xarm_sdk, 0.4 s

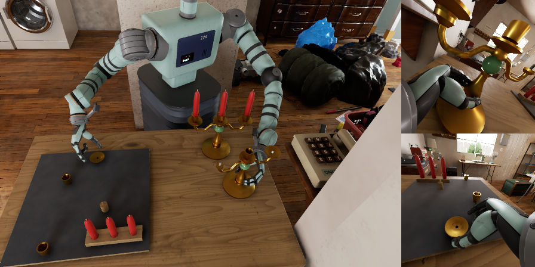R 178 -525 38, 55 27 -79, 44 -90 0, 45, tips 13 0 105, 13 79 106, 5 37 62. L 584 -138 51, -14 -95 -26, -99 15 1, 32, tips 13 -15 104, 18 -59 105, 3 -60 106. Base. Camera 884 -623 790, -53 47 -71, 61 79 7
right.set_servo_cartesian([178.1, -525.1, 37.8, 180.0, -37.8, 26.3])
right.set_gripper_position(477)
right.move_thumb(12.7, -0.3, 104.7)
right.move_index(13.1, 78.5, 105.5)
right.move_middle(5.1, 36.5, 62.3)
left.set_servo_cartesian([584.1, -138.1, 50.8, 178.7, -74.8, -97.2])
left.set_gripper_position(339)
left.move_thumb(12.8, -15.1, 104.5)
left.move_index(17.6, -59.4, 105.1)
left.move_middle(3.4, -60.3, 105.6)
base.move(0.0, 0.0, 0.0)

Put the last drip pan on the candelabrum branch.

right.set_servo_cartesian([192.1, -518.5, 24.5, 180.0, -37.8, 26.3])
right.set_gripper_position(481)
right.move_thumb(12.6, -0.2, 104.7)
right.move_index(13.1, 78.7, 105.5)
right.move_middle(5.1, 36.2, 61.9)
left.set_servo_cartesian([584.2, -138.0, 51.0, 178.8, -74.7, -97.3])
left.set_gripper_position(176)
left.move_thumb(13.7, -32.1, 100.5)
left.move_index(16.6, -49.4, 103.1)
left.move_middle(4.5, -53.8, 103.6)
